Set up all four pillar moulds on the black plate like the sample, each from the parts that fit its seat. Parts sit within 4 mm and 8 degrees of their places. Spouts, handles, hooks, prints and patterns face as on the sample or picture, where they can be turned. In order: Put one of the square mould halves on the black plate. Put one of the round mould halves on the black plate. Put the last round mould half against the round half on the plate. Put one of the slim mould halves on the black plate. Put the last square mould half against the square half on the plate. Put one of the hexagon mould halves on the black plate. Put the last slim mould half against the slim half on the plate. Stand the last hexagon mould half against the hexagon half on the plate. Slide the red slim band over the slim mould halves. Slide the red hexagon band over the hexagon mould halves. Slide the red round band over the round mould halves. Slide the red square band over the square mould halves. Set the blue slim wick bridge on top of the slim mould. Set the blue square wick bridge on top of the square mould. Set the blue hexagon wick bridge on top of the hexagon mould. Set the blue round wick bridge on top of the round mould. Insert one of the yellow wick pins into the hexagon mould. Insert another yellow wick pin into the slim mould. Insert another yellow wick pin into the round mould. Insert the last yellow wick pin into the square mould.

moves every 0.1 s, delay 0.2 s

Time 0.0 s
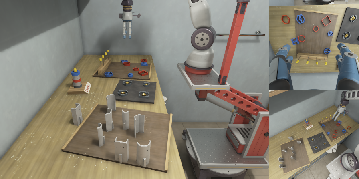C528 R491565570500600500500500400126t518426647i518574647m482574647r482426647e567458533

hold
R499501497500501500500t500504500i500496500m500496500r500504500
R497502492500503500500t500507500i500493500m500493500r500507500
R494505481500506500500t500510500i500490500m500490500r500510500
R491507470500510500500t500510500i500490500m500490500r500510500
R487510458500513500500t500509500i500489500m500489500r500511500
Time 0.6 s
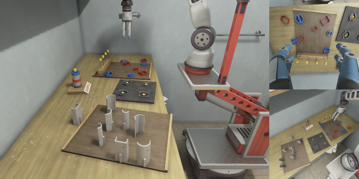C528 R490565568500600500498500400121t518431647i518568647m482568647r482432647e566458532

R484512450500516500500t500507500i500489500m500489500r500511500
R482513445500518500500t500505500i500489500m500489500r500511500
R482513444500519500500t500505500i500489500m500489500r500511500
R482513444499519500500t500506500i500489500m500489500r500511500
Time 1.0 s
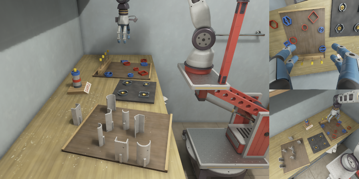C528 R485570551500600500479500402097t518442647i518555647m482555647r482445647e564459527

R482514444499519501500t500507500i500489500m500489500r500511500
R482514444499519501500t500508500i500489500m500489500r500511500
R483513444500519500500t500509500i500489500m500489500r500511500
R482513444500519500500t500509500i500488500m500488500r500512500
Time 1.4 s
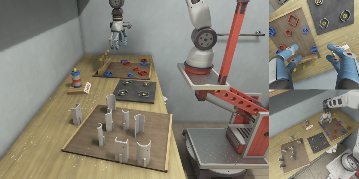C528 R478575528500600500454500411077t518450647i518543647m482543647r482457647e558460520

R482513444500519501500t500509500i500488500m500488500r500512500
R482513444499518501500t500509500i500488500m500488500r500512500
R482513444499518500500t500510500i500488500m500488500r500512500
R482513444499519500500t500510500i500494500m500494500r500506500
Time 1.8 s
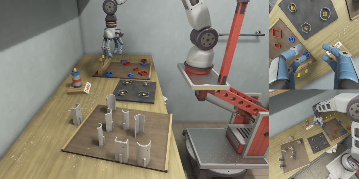C528 R471580505500600501432501427053t518461647i518529647m482529647r482470647e550464512

R482514444500519500500t500511500i500494500m500494500r500506500
R482514444500519501500t500511499i500496499m500496499r500504499
R482514444499519501500t500511500
R482513444499519501500t500509497i500485495m500485495r500514495
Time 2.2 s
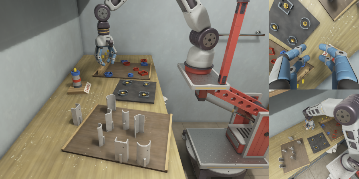C528 R463586483501600501415501447031t518473647i518520647m482520647r482480647e542471501

R482513444499518500500t500501500i500499500m500499500r500501500
R482513444500518500500t500501500
R482513445500519500500
R482514444499519501500
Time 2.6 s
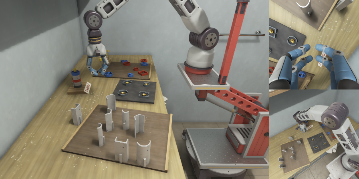C528 R456591460500600500405501470015t518482646i518513645m482513645r482487645e534480490

R482514444499519501500
R483513445499518501500
R483512447500518500500
R486511454500516500500
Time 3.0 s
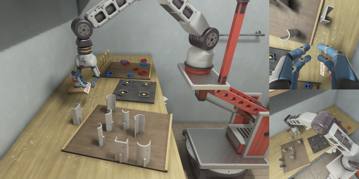C528 R449597437500600500400500496019t518482646i518517646m482517646r482483646e527492477

R488510462500513500500
R491506473499509501500
R494504482499506501500
R497502490
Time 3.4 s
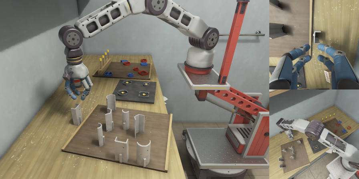C528 R444601420501600501401500517019t518482646i518517646m482517646r482483646e522508466

hold
R500501500500500500500
hold
hold
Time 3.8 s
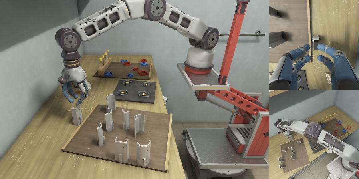C528 R443602416500600500402500520019t518482646i518517646m482517646r482483646e521514463

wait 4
R501510501t500502500i500498500m500498500r500502500
R501519501t500504500i500495500m500495500r500504500
R501523501500500499500t500504500r500505500
R500517500t500504500i500495500m500495500r500505500
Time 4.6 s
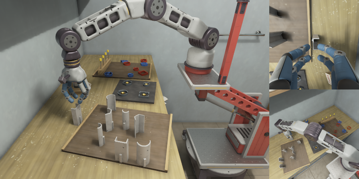C528 R443603416500600500402500521019t518482646i518517646m482517646r482483646e521513463

R500510500t500504500i500495500m500495500r500505500
Rt500504500i500495500m500495500r500505500
Rt500504500i500495500m500495500r500505500
R500500500t500504500i500495500m500495500r500505500
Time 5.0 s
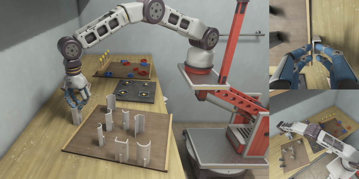C528 R443610416501600500402501521008t518488646i518512647m482512647r482488646e519517463

Rt500504500i500495500m500495500r500505500
Rt500503499i500495498m500496498r500504498
Rt500509495i500486493m500487493r500513493
Rt500515492i500478487m500479488r500521488
